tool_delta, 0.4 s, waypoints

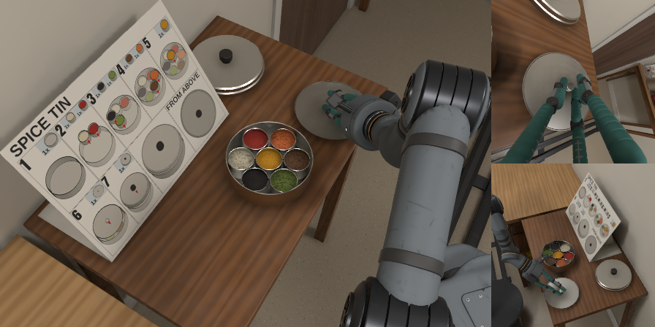R 202 876 718, -26 58 77, -19 -81 55, 24. Camera 914, 0 85 53, 100 0 0

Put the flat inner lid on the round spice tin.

R531534457500501500496
